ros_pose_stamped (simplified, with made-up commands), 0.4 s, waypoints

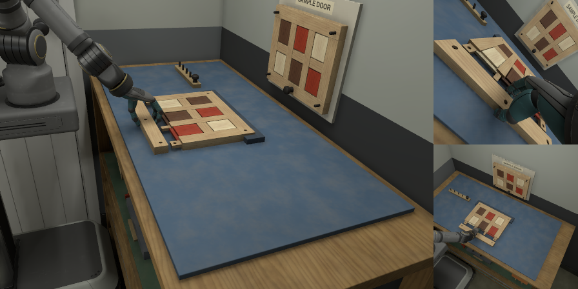R 340 -240 28, 3 0 -100, 100 0 3, 30, tips 13 24 104, 18 66 105, 4 67 105. Base. Camera 154 -1141 482, 36 79 -49, 92 -38 6
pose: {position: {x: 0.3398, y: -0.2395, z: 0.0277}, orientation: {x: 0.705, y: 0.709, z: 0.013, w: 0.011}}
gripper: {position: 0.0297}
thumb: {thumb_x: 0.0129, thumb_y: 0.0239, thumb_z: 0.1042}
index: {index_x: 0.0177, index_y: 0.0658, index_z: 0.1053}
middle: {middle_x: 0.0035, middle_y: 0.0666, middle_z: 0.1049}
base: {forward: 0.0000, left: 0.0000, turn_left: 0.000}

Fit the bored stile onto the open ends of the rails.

pose: {position: {x: 0.3468, y: -0.2403, z: 0.0277}, orientation: {x: 0.705, y: 0.709, z: 0.013, w: 0.011}}
gripper: {position: 0.0150}
thumb: {thumb_x: 0.0139, thumb_y: 0.0372, thumb_z: 0.1006}
index: {index_x: 0.0169, index_y: 0.0557, index_z: 0.1041}
middle: {middle_x: 0.0035, middle_y: 0.0643, middle_z: 0.1043}
base: {forward: -0.0001, left: 0.0000, turn_left: 0.000}
